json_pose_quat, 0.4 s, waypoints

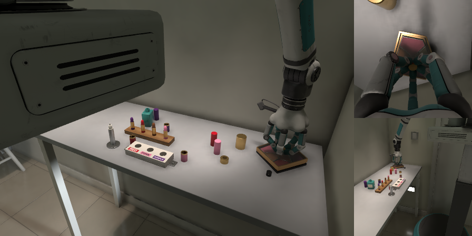R 642 -155 39, 0 0 -100, 37 -93 0, 13, tips 0 -15 143, 14 -5 142, 9 12 142, -8 11 142, -14 -5 142. Base. Camera -13 -269 454, 68 57 -46, 63 -77 -1
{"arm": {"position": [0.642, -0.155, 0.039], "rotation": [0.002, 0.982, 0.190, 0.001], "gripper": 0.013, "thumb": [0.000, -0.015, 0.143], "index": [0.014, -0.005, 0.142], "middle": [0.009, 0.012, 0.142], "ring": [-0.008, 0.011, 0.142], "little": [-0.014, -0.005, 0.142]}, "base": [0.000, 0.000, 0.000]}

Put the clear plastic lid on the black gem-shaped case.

{"arm": {"position": [0.642, -0.154, 0.037], "gripper": 0.016, "thumb": [0.000, -0.016, 0.142], "index": [0.015, -0.005, 0.142], "middle": [0.009, 0.013, 0.142], "ring": [-0.009, 0.013, 0.142], "little": [-0.015, -0.005, 0.142]}}
